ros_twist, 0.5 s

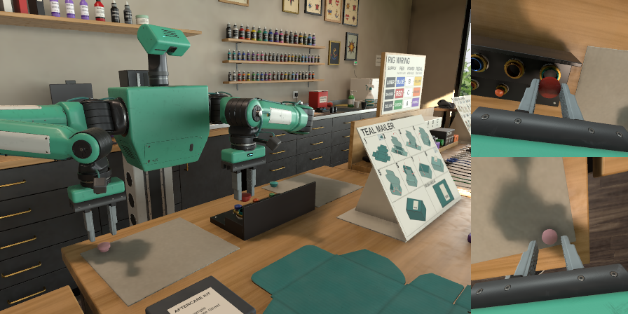R 455 -365 910, -1 0 -100, 1 -100 0, 38. L 590 -42 964, 0 0 -100, 2 -100 0, 34. Base. Camera 1181 -541 1250, -76 61 -24, 63 78 -2

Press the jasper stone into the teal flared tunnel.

right_twist: {linear: {x: -0.002, y: 0.000, z: -0.052}, angular: {x: 0.00, y: 0.00, z: 0.00}}
right_gripper: {position: 0.038}
left_twist: {linear: {x: 0.000, y: 0.000, z: -0.047}, angular: {x: 0.00, y: 0.00, z: 0.00}}
left_gripper: {position: 0.000}
cmd_vel: {linear: {x: 0.000, y: 0.000}, angular: {z: 0.000}}
